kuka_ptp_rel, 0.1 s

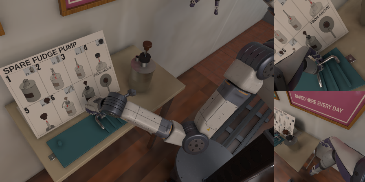R joints 83 9 -60 95 77 -79 54, 476 149 356, -33 32 -89, 80 60 -8, 96, tips 15 -12 123, 21 106 124, 4 106 125, -13 107 122, -28 104 102. L joints -16 26 69 95 47 -81 -34, 245 686 28, 0 0 -100, -92 -39 0, 10, tips 15 -33 125, 24 -58 126, 6 -59 126, -10 -40 66, -22 -39 60. Torso joints 707. Base. Camera -247 801 796, 57 -31 -76, -34 -93 13

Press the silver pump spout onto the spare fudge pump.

L: GRIP(0.0)
L: SET_thumb({thumb_x 0.5, thumb_y -8.4, thumb_z -3.7})
L: SET_index({index_x -1.2, index_y 3.2, index_z -2.1})
L: SET_middle({middle_x -0.5, middle_y 3.5, middle_z -1.9})
L: SET_ring({ring_x -0.4, ring_y 0.3, ring_z -1.7})
L: SET_little({little_x 0.1, little_y 0.8, little_z -1.5})
